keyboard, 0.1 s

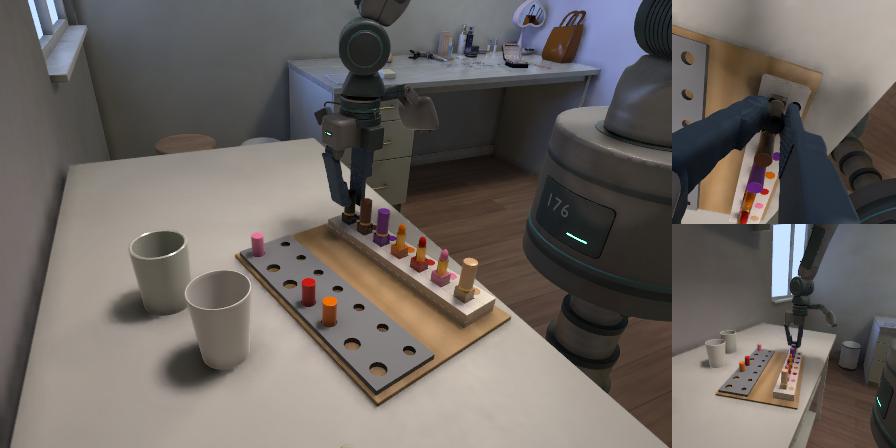R 42 344 697, -1 100 -1, 80 1 60, 18. Base. Camera 419, 1 50 87, 100 -3 0

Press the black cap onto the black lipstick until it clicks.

> f5 x18
